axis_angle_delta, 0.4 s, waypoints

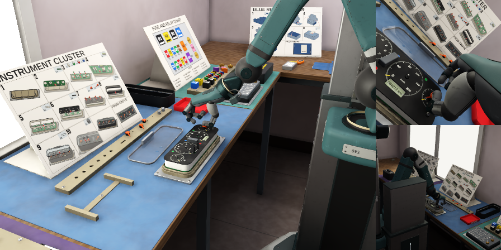R 110 -468 50, 1 -13 -99, 7 -99 13, 9, tips 17 30 103, 18 66 107, 6 43 74. Base. Camera 1002 -103 514, -82 -37 -43, -41 91 -1

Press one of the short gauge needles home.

position: 0.1 -1.9 2.2; rotation: 0.97 0.23 0.07 0.2; gripper: 1.4; thumb: 0.1 -0.5 0.7; index: 0.0 0.0 0.0; middle: 0.0 0.0 0.0
base: 0.0 0.0 0.0
